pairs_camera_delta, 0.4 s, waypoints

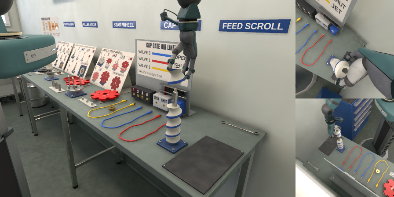R 99 -92 667, -46 89 -2, 67 37 64, 58, tips 15 10 124, 24 82 125, 6 84 125. Camera 1268, 1 -93 -36

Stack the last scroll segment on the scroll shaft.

position x=+0 y=+34 z=+14 rotation rx=+0.0 ry=+0.4 rz=+0.2 grip=-14 thumb thumb_x=+0 thumb_y=+16 thumb_z=-2 index index_x=-2 index_y=-6 index_z=-1 middle middle_x=+0 middle_y=-11 middle_z=-2
